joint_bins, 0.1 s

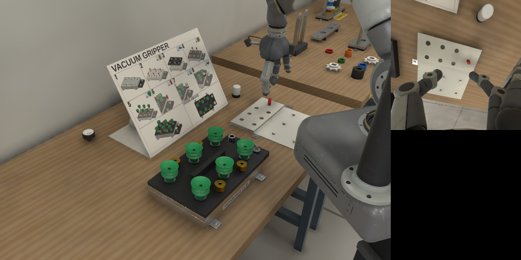R joints -11 42 -18 99 4 49 15, 625 -22 919, -1 0 -100, 73 -68 -1, 62, tips 0 -44 176, 30 125 157, 0 42 178, -30 122 159. Torso joints 818. Base. Camera -410 556 1510, 79 -24 -56, -28 -96 0

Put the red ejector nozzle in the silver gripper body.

133 137 130 118 127 130 123 104 128 128 128 128 128 128 128 128 128 128 128 128 128 128 128 128
